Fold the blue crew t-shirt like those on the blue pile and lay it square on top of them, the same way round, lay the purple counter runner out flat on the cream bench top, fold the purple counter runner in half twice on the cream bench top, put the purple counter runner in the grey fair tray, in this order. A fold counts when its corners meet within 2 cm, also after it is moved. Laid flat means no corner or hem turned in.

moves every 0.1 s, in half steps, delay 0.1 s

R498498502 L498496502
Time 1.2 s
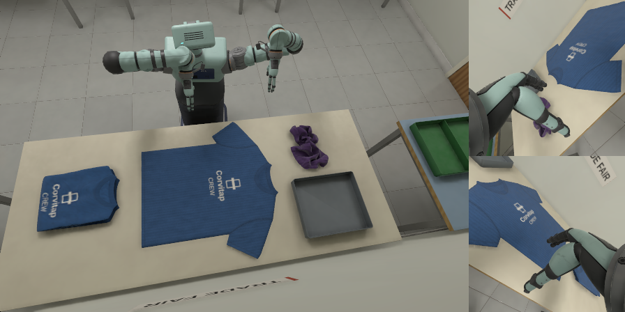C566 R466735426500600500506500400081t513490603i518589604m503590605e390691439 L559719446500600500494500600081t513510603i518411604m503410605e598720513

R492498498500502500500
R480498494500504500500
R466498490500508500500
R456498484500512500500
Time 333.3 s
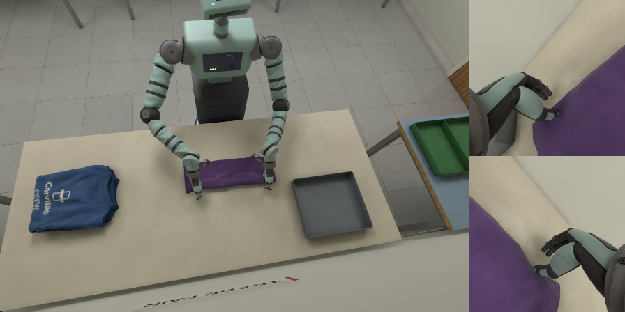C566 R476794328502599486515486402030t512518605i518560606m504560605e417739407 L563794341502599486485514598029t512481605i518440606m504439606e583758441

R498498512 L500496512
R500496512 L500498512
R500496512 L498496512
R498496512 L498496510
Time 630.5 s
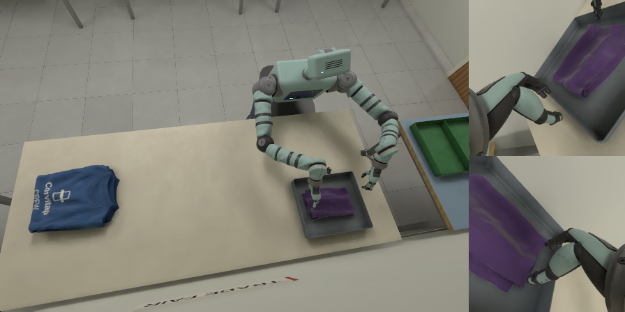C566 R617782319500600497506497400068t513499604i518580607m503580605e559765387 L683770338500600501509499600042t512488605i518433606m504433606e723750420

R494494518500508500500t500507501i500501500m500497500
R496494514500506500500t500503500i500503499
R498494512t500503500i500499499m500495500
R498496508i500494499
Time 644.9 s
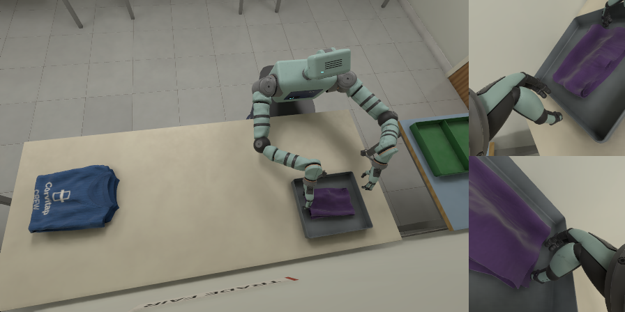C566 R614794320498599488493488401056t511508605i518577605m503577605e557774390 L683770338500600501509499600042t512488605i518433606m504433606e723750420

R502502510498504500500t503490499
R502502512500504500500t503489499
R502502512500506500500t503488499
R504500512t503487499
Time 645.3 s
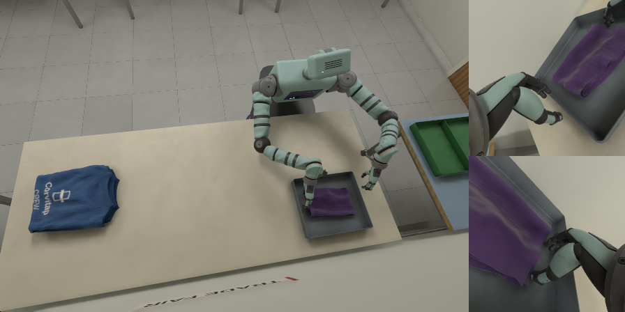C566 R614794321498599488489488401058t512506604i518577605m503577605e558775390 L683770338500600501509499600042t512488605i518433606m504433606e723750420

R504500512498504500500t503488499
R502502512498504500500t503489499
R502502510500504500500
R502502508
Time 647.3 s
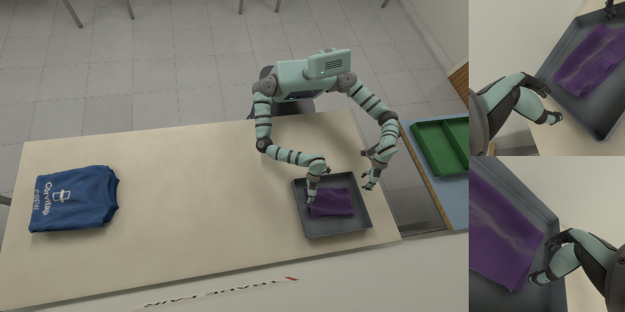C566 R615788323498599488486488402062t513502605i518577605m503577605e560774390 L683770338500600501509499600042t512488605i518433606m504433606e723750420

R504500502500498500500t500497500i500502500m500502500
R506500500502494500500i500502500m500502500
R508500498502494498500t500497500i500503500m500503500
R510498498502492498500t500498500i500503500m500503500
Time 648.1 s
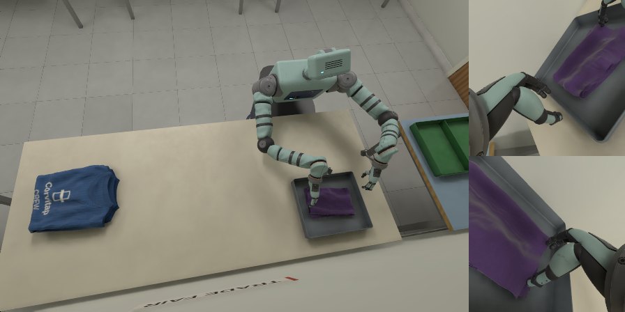C566 R619789321499600491495491401075t513496605i518583605m503583605e562772389 L683770338500600501509499600042t512488605i518433606m504433606e723750420

R512500498504492498500t500497500i500502500m500503500
R512500498502492498500t500498500i500502500m500503500
R512500498502492500500t500497499i500502499m500503500
R510500498502492500500t500497499i500502499m500503500
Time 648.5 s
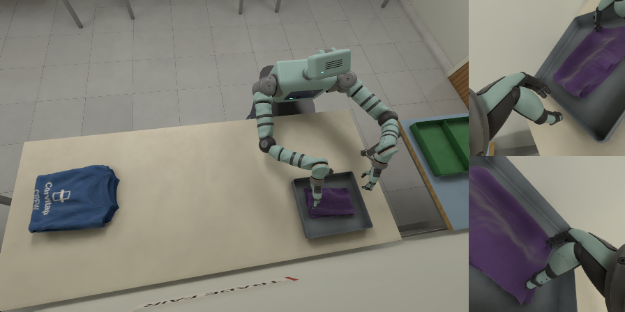C566 R623790320499600493501493400081t513492604i518586605m503586605e564771389 L683770338500600501509499600042t512488605i518433606m504433606e723750420

R510502498502492500500i500503499m500503500
R508506498504492500500
R506510500504494500500t500499500m500502500
R502512502504498498500
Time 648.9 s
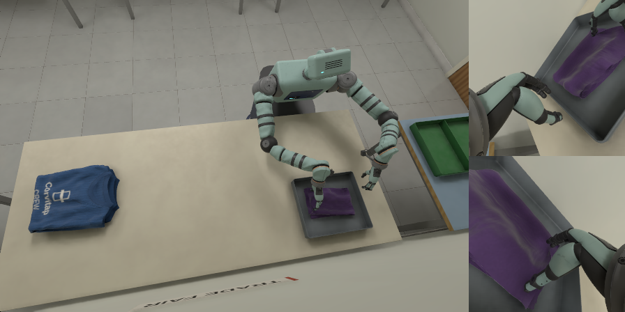C566 R625792320500600496506496400081t512490603i518588605m503589605e565770388 L683770338500600501509499600042t512488605i518433606m504433606e723750420

R500514502506500500500
R500510502
R498506502502500500500
Rt501500500
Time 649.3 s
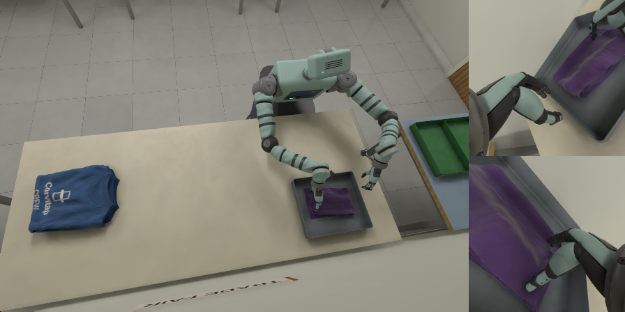C566 R625794320499600499507499400081t512489603i518589604m503590605e567770389 L683770338500600501509499600042t512488605i518433606m504433606e723750420

R498504502m500499500
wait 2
Rt501499500i500501500
R496504500t502498499i500502499m501500500
R496504498m500501500
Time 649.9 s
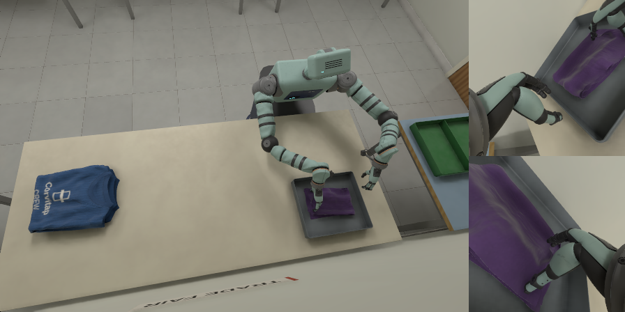C566 R625795320500600499507499400081t512489603i518589604m503590605e567770389 L683770338499600501509499600042t512488605i518433606m504433606e723750420

R496504498502498500500t502498499i500502499m500502500
R496504498t501499499
R496504496t501498498i500502499m500505499
R496506496
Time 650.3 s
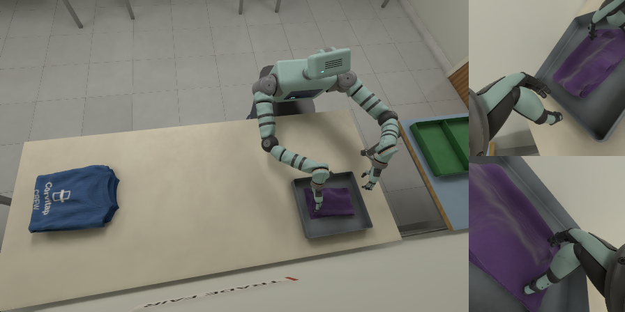C566 R625795319499600499508499400081t513486601i518591603m504589604e567770389 L683770338499600501509499600042t512488605i518433606m504433606e723750420

R496506496502498500500t502499499m499506498
R496504496t500499499i500495501m500500501
R496504496t499507502i499490503m500496501
R496504496502498500500t499515504i499485504m500492502
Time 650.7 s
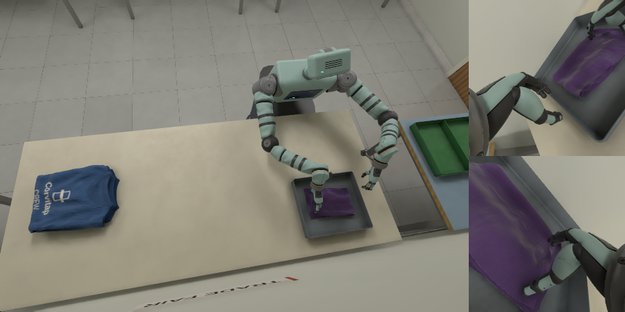C566 R625795317499600498509499400081t514486600i518587604m504590604e567769388 L683770338499600501509499600042t512488605i518433606m504433606e723750420

R494506496t500515504i500487503m500492502
Rt500508502i500493502
Rt499501501i500499501m500496502
Rt499504503i500494500m499488501
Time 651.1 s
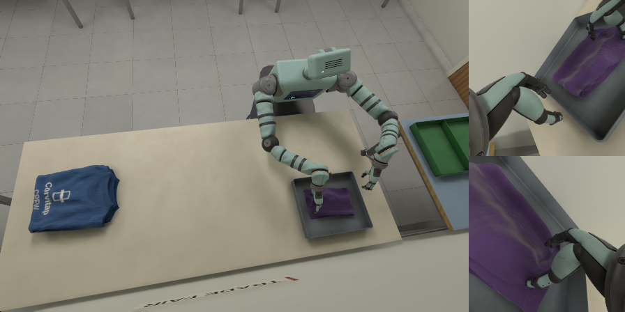C566 R625795317500600498510498401075t514495603i517579607m504586605e567769388 L683770338499600501509499600042t512488605i518433606m504433606e723750420

Ri500494499
Rt499503501i500496498m500490500
Rt499501500i500500499
Rt499500500m500494500
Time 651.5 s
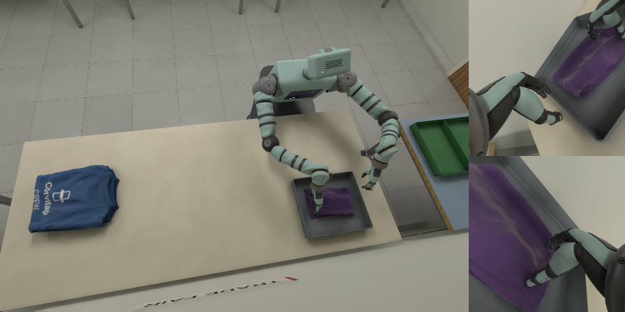C566 R625795317500600499510499401070t514495605i517574606m504582605e567769388 L683770338499600501509499600042t512488605i518433606m504433606e723750420

R496508502
hold
Rt499500500i500501500
R496506504
hold
R496504504
hold
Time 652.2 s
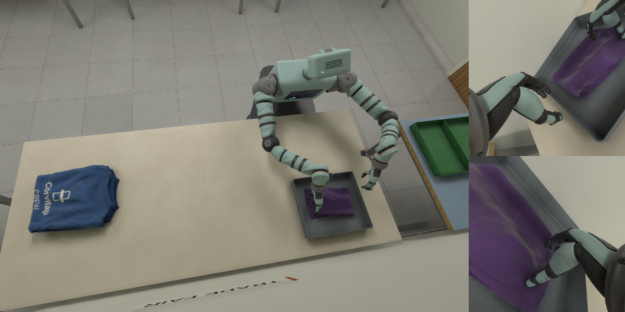C566 R625795316499600499510499401071t514495605i517575606m504581604e567768388 L683770338499600501509499600042t512488605i518433606m504433606e723750420

Rt499499500
R496502504
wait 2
R496502504502500500500
R496502504504500500500
R496502502506500500500
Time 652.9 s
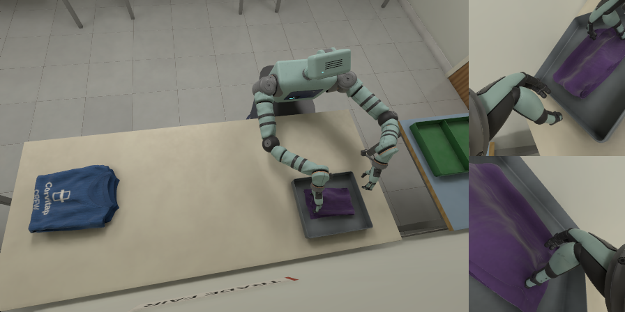C566 R625794316500600500510500401071t514494605i517576606m504580605e568768388 L683770338499600501509499600042t512488605i518433606m504433606e723750420

R496500502508500500500
R496500504508500500500
R498500504508500500500t499500500
R498500502508500500500
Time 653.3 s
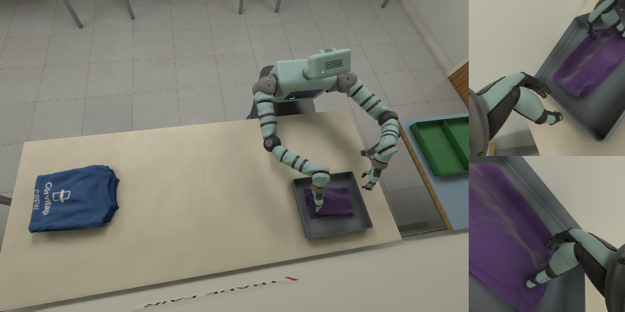C566 R624794316499600504510504401071t513494605i517576606m504580604e569767388 L683770338499600501509499600042t512488605i518433606m504433606e723750420

R496500502508500500500
R496500504508500502500
R498500504506500502500
Rt500501500i500508500m500505501
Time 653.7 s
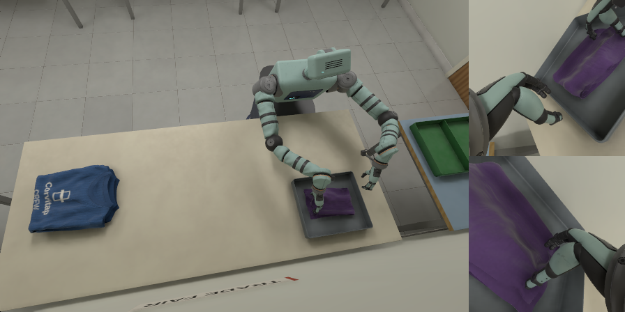C566 R624794316498600509511509401071t513494605i517576606m504579604e571764388 L683770338499600501509499600042t512488605i518433606m504433606e723750420

R496502504t500495499i500513499m500511501
Rt500489495i500517495m500520497
Rm500521495
Rm500519494
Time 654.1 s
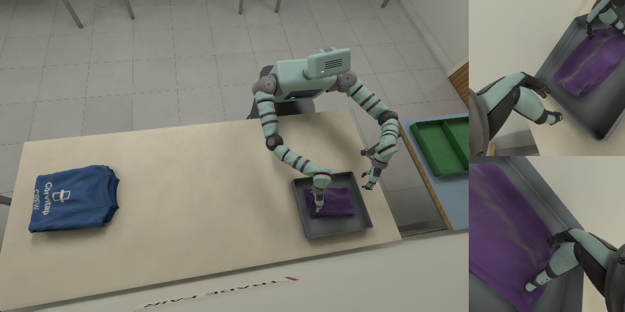C566 R624794316498600509511509401081t513485601i517592602m504594603e571764388 L683770338499600501509499600042t512488605i518433606m504433606e723750420

Rm500512495
hold
Rm500502499
Rm500499501
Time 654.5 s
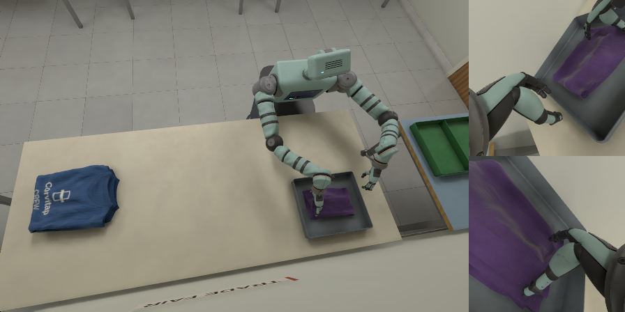C566 R624794316498600510511510401081t513484600i518595601m504604599e571764388 L683770338499600501509499600042t512488605i518433606m504433606e723750420

Rm500497502
Rm499495502
R498496504498500498500m499494502
R498494506494500498500m499493502
R498494506492500500500m500494502e490500498
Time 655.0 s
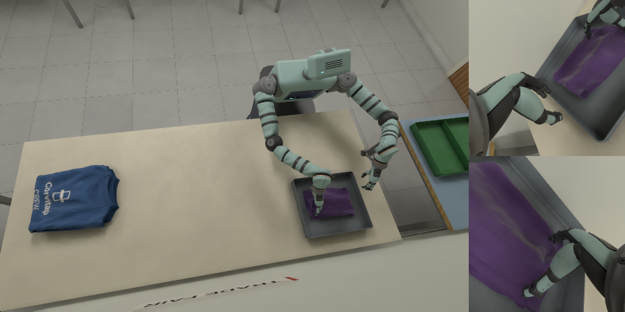C566 R624794316499600508511508401081t513483600i518595601m503599601e570765388 L683770338499600501509499600042t512488605i518433606m504433606e723750420

R496494504492500500500
R496492504492500498500
R496494504492500498500
R496494504492500498500
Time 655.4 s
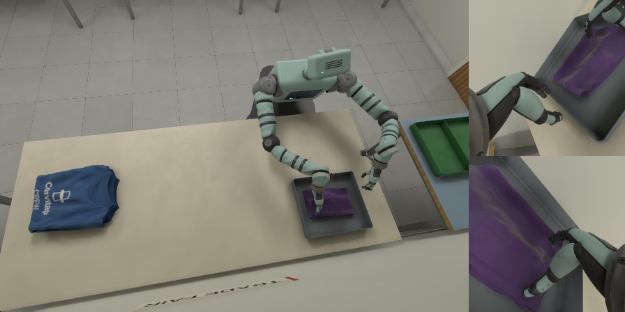C566 R624793316500600501511501401081t513484600i518595601m503595602e567766387 L683770338499600501509499600042t512488605i518433606m504433606e723750420

R496494506492500500500
R494494506490500500500
R494494504490500498500
R494496504492500498500
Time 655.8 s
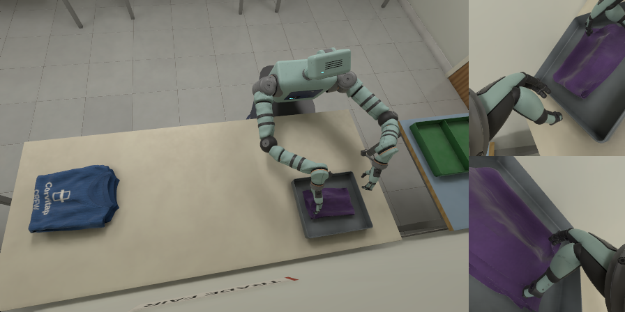C566 R623792317500600494511494401081t513483600i518595601m503595602e563769388 L683770338499600501509499600042t512488605i518433606m504433606e723750420

R496496506492500500500
R496496506492502500500
R496502504492502498500
R496506504492500498500
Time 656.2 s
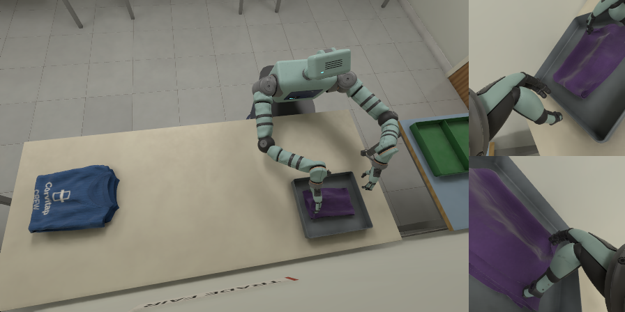C566 R623792317501599489510489401081t513483600i518595601m503595602e562770388 L683770338499600501509499600042t512488605i518433606m504433606e723750420

R496508504494500500500
R498506502496500500500
hold
Rt500501501
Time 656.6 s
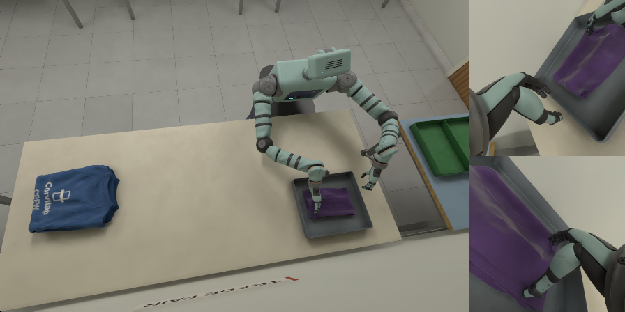C566 R623794317501599485510485402081t513483600i518595601m503595602e560772389 L683770338499600501509499600042t512488605i518433606m504433606e723750420

hold
hold
R496502502498502500500
R494502502498504500500
R494502504498508500500t500502500
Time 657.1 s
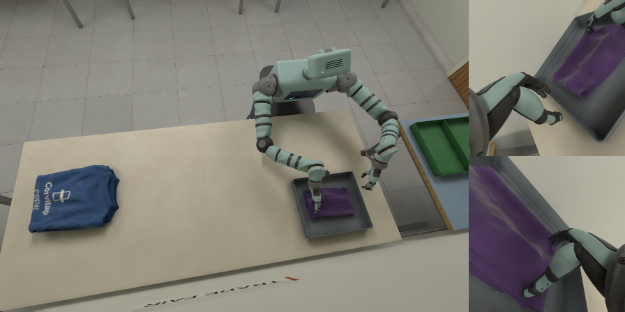C566 R622794317501599485509485402081t513483600i518595601m503595602e560772389 L683770338499600501509499600042t512488605i518433606m504433606e723750420

R492502502498512500500
R492502502500512500500
R492502502500512500500
R492500502498514500500
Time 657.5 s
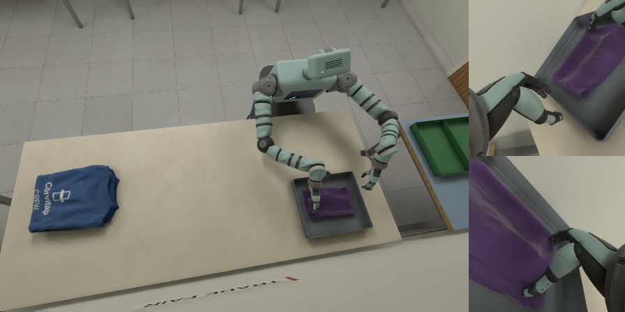C566 R621794317500599485500485401081t513484600i518595601m503595602e562773389 L683770338499600501509499600042t512488605i518433606m504433606e723750420

R492500502498514500500
R494500502498512500500
R492500502498512502500
R492500502496512502500t500501501
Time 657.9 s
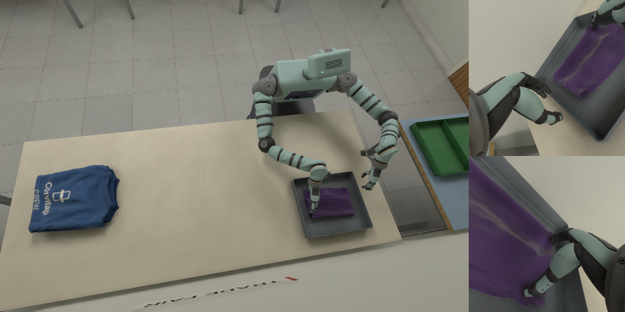C566 R620794317498599485490485402081t513484600i518595601m503595602e564773389 L683770338499600501509499600042t512488605i518433606m504433606e723750420

R494500502496512500500
R494498504492510500500
R494496506490508502500t500502501
R496498506492506502500t500503501
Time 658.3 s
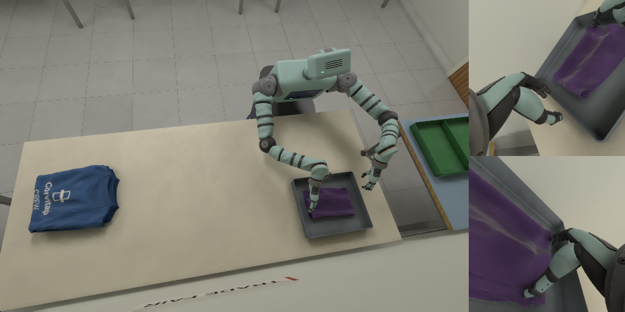C566 R619793317497598481484481403081t513483600i518595601m503595602e564774390 L683770338499600501509499600042t512488605i518433606m504433606e723750420

R498500504494504502500
R498500502
hold
hold
R496502502498502500500t501502501
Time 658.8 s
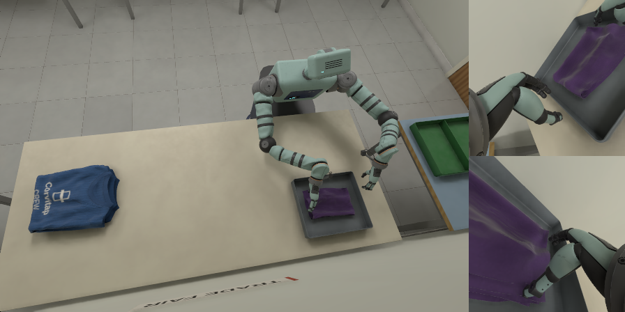C566 R619793317496598479481478404081t512484600i518595601m503595602e565775390 L683770338499600501509499600042t512488605i518433606m504433606e723750420

R498502504
R498502506498502500500
R500502506498504502500
R500502506498504502500
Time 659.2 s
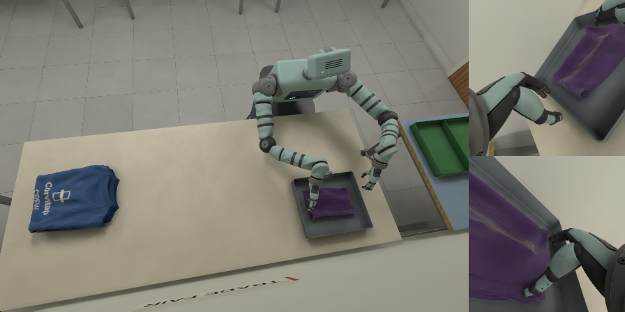C566 R619793318495598479479478405081t512485601i518595601m503595602e565775390 L683770338500600501509499600042t512488605i518433606m504433606e723750420

R500502508498504500500
R502502508498504500500
R502502508498504500500t502498499
R502502510498504500500t503496499
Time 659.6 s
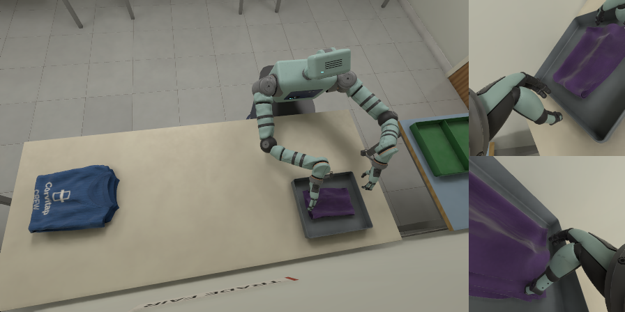C566 R619793319495598479477478405081t511488602i518595601m503595602e566776391 L683770338500600501509499600042t512488605i518433606m504433606e723750420

R502502510498504500500t503495498
R502502508498504502500t504494498
R502502508498504500500t504494498
R502502508498504500500t504494498
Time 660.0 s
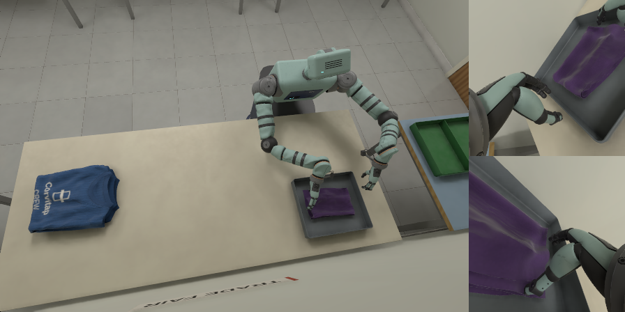C566 R619793320494598479474478406081t512485600i518595601m503595602e567776391 L683770338500600501509499600042t512488605i518433606m504433606e723750420

hold
hold
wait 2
R500494504t501498499
R500488504t501499499
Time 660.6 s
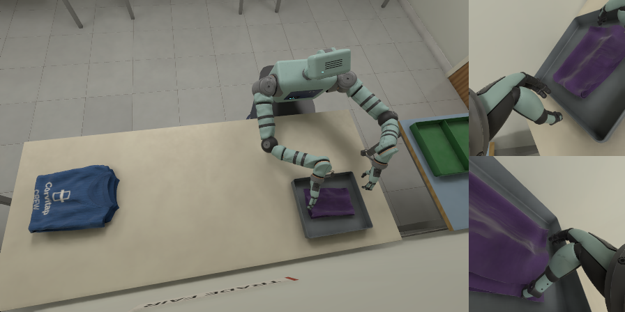C566 R619793321493597478473478406081t514482599i518595601m503595602e568777391 L683770338500600501509499600042t512488605i518433606m504433606e723750420

R500484504
R498480504t499502501
R498480502e500484494
R498484502t498502501
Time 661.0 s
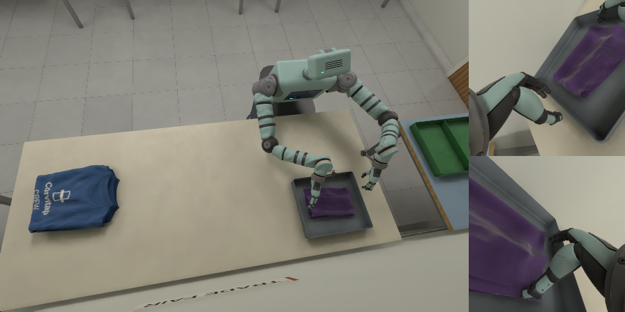C566 R620790321493597478473477406081t515482599i518595601m503595602e568776391 L683770338499600501509499600042t512488605i518433606m504433606e723750420

R498490502
hold
hold
hold
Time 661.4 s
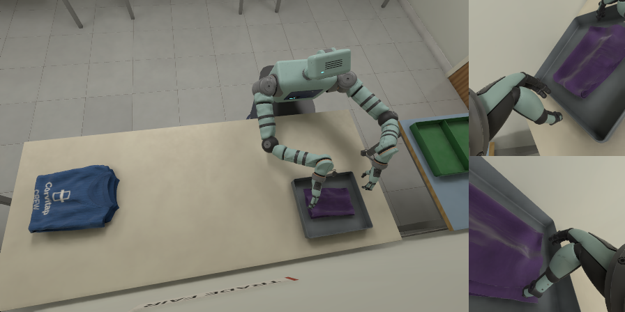C566 R620789321493597478473477406081t513484600i518595601m503595602e568774390 L683770338499600501509499600042t512488605i518433606m504433606e723750420

R498498500
R496498498500498500500
R496500494500494500500
R496500490500494500500
R496500488500494500500
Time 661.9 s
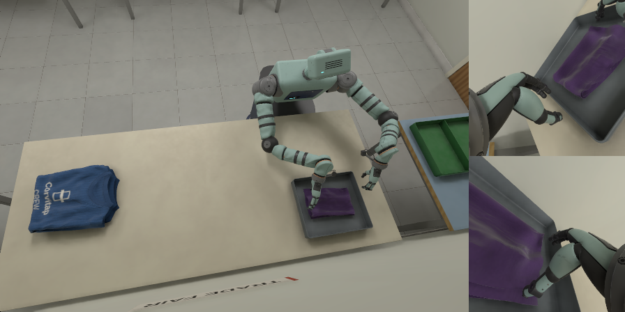C566 R620789320494597478475477406081t513484600i518595601m503595602e567774390 L683770338499600501509499600042t512488605i518433606m504433606e723750420

R496500490500494498500
R496502490500494498500
R496504492500494500500
R496506496
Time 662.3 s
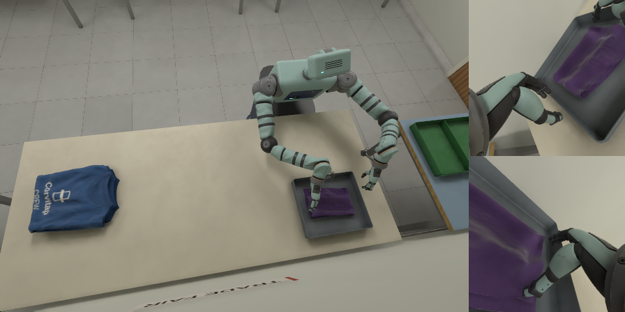C566 R619790316495597478480478405081t513484600i518595601m503595602e566772389 L683770338499600501509499600042t512488605i518433606m504433606e723750420

R498510500500498500500
R498510502
R498506502
R498502502
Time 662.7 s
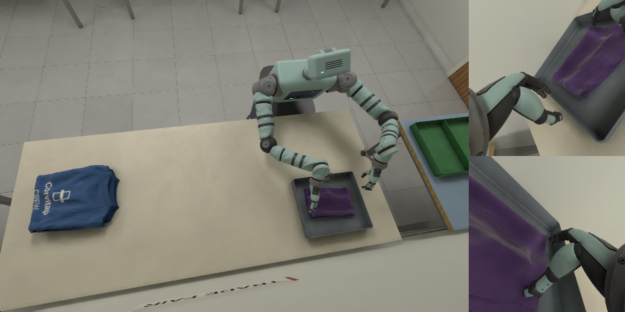C566 R619792316495597478481478404081t512484600i518595601m503595602e565773390 L683770338499600501509499600042t512488605i518433606m504433606e723750420

hold
hold
R498500504
R498500506
R498500508t501500500
